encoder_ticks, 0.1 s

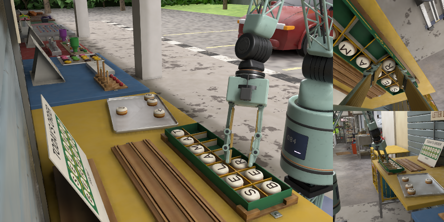R joints -15 26 134 102 13 50, 640 238 51, 30 30 -90, -70 71 1, 53. Torso joints 24. Camera 1198 912 532, -39 -85 -36, -91 42 -1
1879,2348,3576,3214,2194,2617,53,24

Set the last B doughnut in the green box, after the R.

1879,2339,3575,3172,2192,2660,53,24
